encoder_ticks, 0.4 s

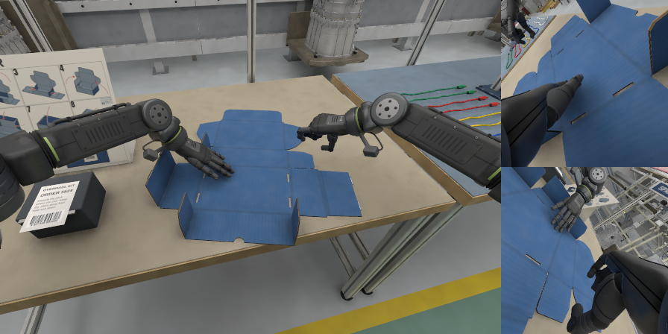R joints 77 48 -77 82 112 -45 -56, 622 -163 69, 29 18 -94, 29 92 27, 29, tips 13 11 90, 13 68 91, 5 37 63, -9 34 55, -18 33 50. L joints 86 37 -96 75 113 -62 -55, 569 142 2, -2 13 -99, -8 99 13, 26, tips 46 -87 63, 22 -121 82, 5 -130 83, -14 -120 84, -34 -104 71. Torso joints 599. Base. Head 0 45. Camera 135 0 472, 71 0 -71, 0 -100 0
2918,2598,1167,2981,3325,1537,1411,29,13,11,90,13,68,91,5,37,63,-9,34,55,-18,33,50,3026,2472,953,2907,3338,1343,1423,26,46,-87,63,22,-121,82,5,-130,83,-14,-120,84,-34,-104,71,599,0,0,2048,2049,2557

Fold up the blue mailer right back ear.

2887,2561,1151,2908,3292,1544,1371,29,13,11,90,13,68,92,5,37,63,-9,34,55,-17,33,50,2993,2455,949,2880,3324,1365,1405,14,47,-88,63,22,-120,82,3,-128,87,-15,-122,80,-34,-104,71,599,0,0,2048,2049,2557
